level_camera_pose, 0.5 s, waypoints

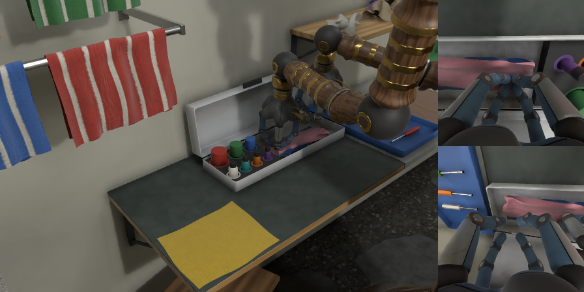R 307 647 1292, 2 95 31, -99 -3 13, 40, tips 0 -30 179, 29 0 179, 0 29 179, -29 0 179. L 164 730 1215, -5 100 7, -15 6 -99, 12, tips 0 16 179, 16 0 179, 0 -15 179, -15 0 178. Base. Camera 1541, -2 52 86, 100 5 0
R577662573502595531401497513040t500500500i500500500m500500500r500500500 L541682554495600507485506401012t500500500i500500500m500500500r500500500 B500500500

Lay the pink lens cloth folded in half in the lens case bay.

Rt500499500r500500499 L541683552495600507485506401012
